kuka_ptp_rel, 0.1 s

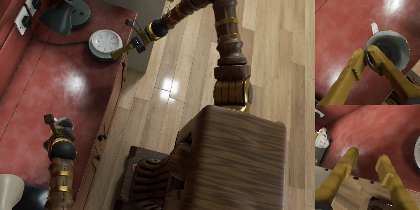R joints 142 59 -18 106 69 -44 77, 457 -396 147, 70 59 -40, 9 -62 -78, 30. L joints 111 10 51 90 87 26 52, 560 -33 147, 39 -40 -83, -59 -80 11, 3. Torso joints 477. Camera 318 124 1037, -8 -37 -93, -96 -22 17

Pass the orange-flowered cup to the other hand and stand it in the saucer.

R: PTP_REL {A1 -0.86, A2 -0.85, A3 1.37, A4 -0.36, A5 -1.90, A6 -0.56, A7 -1.21}
L: PTP_REL {A1 -1.94, A2 0.45, A3 2.73, A4 -1.54, A5 4.19, A6 1.52, A7 -8.63}
L: GRIP(0.2)
